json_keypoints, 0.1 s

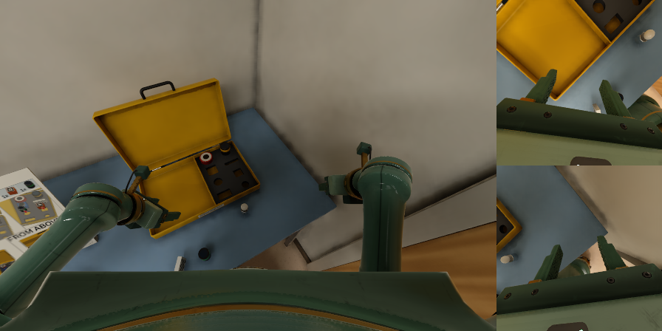R 364 -252 185, 41 0 -91, 1 -100 1, 59. L 307 240 162, 35 -17 -92, -49 -87 -2, 72. Base. Head 0 56. Camera 108 0 677, 56 0 -83, 0 -100 0
{"right": {"points": [314.6, -251.5, 294.3, 363.4, -212.4, 184.6, 364.3, -291.5, 185.3]}, "left": {"points": [264.8, 261.0, 272.3, 284.4, 200.1, 160.7, 329.4, 280.8, 162.9]}, "base": [0.0, 0.0, 0.000], "head": [0.001, 0.976]}

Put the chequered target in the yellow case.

{"right": {"points": [314.4, -251.6, 294.4, 363.2, -212.5, 184.6, 364.1, -291.6, 185.3]}, "left": {"points": [237.8, 264.6, 258.6, 234.1, 200.5, 146.4, 306.0, 264.8, 148.7]}, "base": [-0.1, 0.1, -0.001]}
